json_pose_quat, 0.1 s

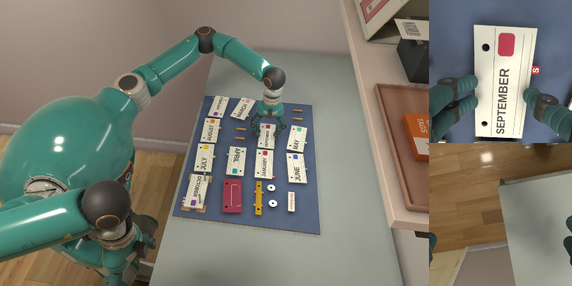R 371 -345 1073, 0 0 -100, 0 100 0, 126, tips 0 -75 146, 12 74 147, -12 74 147. L 534 368 852, 0 0 -100, 99 11 0, 45, tips 0 32 146, 12 -31 147, -12 -31 146. Base. Camera 615 -611 1754, -19 68 -70, 96 27 0
{"right": {"position": [0.371, -0.345, 1.073], "rotation": [0.000, 0.000, 1.000, 0.000], "gripper": 0.126, "thumb": [0.000, -0.075, 0.146], "index": [0.012, 0.074, 0.147], "middle": [-0.012, 0.074, 0.147]}, "left": {"position": [0.534, 0.368, 0.852], "rotation": [0.001, -0.666, -0.746, 0.000], "gripper": 0.045, "thumb": [0.000, 0.032, 0.146], "index": [0.012, -0.031, 0.147], "middle": [-0.012, -0.031, 0.146]}, "base": [0.000, 0.000, 0.000]}

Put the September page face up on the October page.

{"right": {"position": [0.371, -0.346, 1.073]}, "left": {"position": [0.534, 0.368, 0.851], "gripper": 0.036, "thumb": [0.000, 0.027, 0.146], "index": [0.012, -0.026, 0.147], "middle": [-0.012, -0.026, 0.146]}}
